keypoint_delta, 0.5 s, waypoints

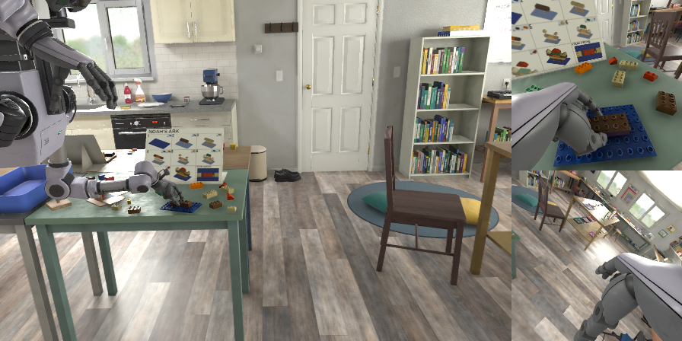R -369 103 802, 0 100 0, 99 0 17, 96, tips 15 -12 123, 26 105 124, 5 106 125, -16 106 122, -40 102 103. L -362 645 1543, 46 88 -13, -10 -9 -99, 13, tips 14 -27 124, 22 -65 125, 5 -44 65, -12 -41 57, -27 -39 52. Base. Camera 668, -1 31 95, 100 3 0

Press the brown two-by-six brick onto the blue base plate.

R500500499499501501499501501 L497522499498501505496500480t506463484i497536481m500499498r500498498l500498498 B500500500
